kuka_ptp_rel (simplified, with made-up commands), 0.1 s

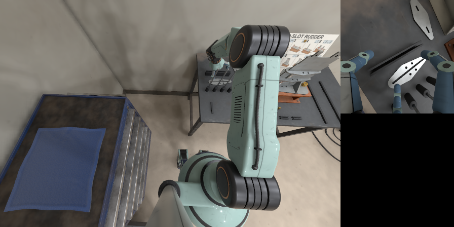R joints 0 51 77 134 -34 3, 657 -102 840, 30 -40 -87, -83 -56 -2, 114, tips 0 -65 147, 56 33 146, -57 33 146. Torso joints 276. Base. Camera 29 213 1501, 37 2 -93, 5 -100 0

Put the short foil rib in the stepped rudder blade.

PTP_REL {A1 0.07, A2 -0.14, A3 0.32, A4 -0.20, A5 0.18, A6 0.20}
GRIP(114.9)
